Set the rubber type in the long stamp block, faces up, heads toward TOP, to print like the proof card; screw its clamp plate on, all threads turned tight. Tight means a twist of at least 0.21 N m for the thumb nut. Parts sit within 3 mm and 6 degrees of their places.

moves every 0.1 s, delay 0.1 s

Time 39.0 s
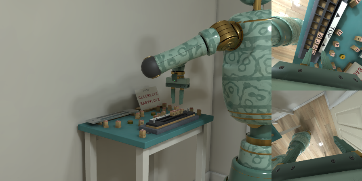C509 R684521762501600501578499562110e740496729 L556582668499600500411500546030e520531610

L533500552500479500500e521506561
L534500553500479500500e525504559
L533503552501479500500
L530509548501481500500
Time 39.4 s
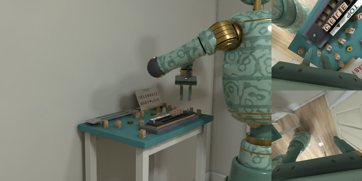C509 R684521762501600501578499562110e740496729 L570582690499600499402499518030e530533635

L521519534501486500500
L512526519501492500500
L505524506
L501516501
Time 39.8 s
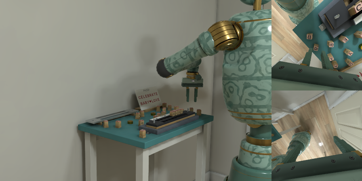C509 R684521763501600501578499562110e740496729 L577589702499600498400499501030e537536643

hold
hold
L499500500
hold
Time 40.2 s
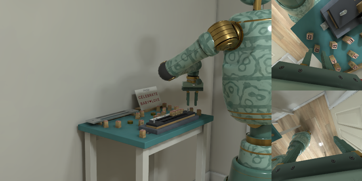C509 R684521763501600501578499562110e740496729 L578593703499600499400499501030e539538642

hold
hold
L500505499
L500511499500499499500
L500513499
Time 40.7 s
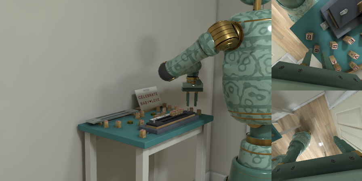C509 R684521763501600501578499562110e740496729 L577595703499600499400499500030e539540642

L500512500
L501509500
L500505500
hold
